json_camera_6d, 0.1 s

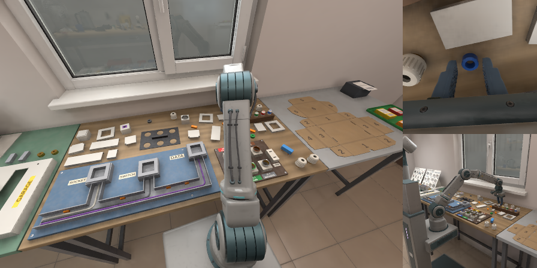R 144 -151 896, 0 57 82, -100 4 -3, 33. Base. Camera 549, 0 -71 -70
{"arm": {"position": [0.144, -0.151, 0.896], "rotation": [0.051, 0.820, -0.571, -0.999, 0.042, -0.030], "gripper": 0.033}, "base": [0.000, 0.000, 0.000]}

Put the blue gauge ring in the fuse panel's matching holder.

{"arm": {"position": [0.144, -0.146, 0.904], "rotation": [0.052, 0.820, -0.570, -0.999, 0.042, -0.030], "gripper": 0.033}, "base": [0.000, 0.000, 0.000]}
